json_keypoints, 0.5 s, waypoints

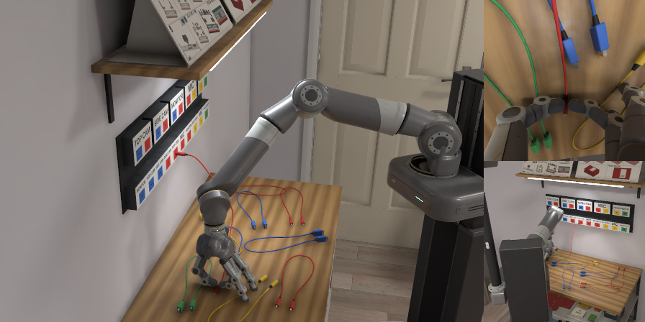R 709 -86 789, 2 13 -99, -75 66 7, 4, tips 0 -11 158, 30 104 171, 0 16 160, -30 98 175. Base. Camera 1164 1232 1852, -34 -84 -42, -93 37 1
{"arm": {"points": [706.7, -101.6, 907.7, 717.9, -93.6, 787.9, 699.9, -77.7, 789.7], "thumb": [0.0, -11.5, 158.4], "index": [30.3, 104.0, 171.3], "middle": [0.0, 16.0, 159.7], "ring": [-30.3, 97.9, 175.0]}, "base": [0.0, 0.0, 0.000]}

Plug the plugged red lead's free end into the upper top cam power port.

{"arm": {"points": [705.0, -100.5, 899.8, 725.1, -100.5, 779.3, 690.9, -70.3, 782.2], "thumb": [0.0, -27.2, 158.2], "index": [30.3, 127.0, 155.2], "middle": [0.0, 22.3, 160.7], "ring": [-30.3, 124.2, 157.6]}}
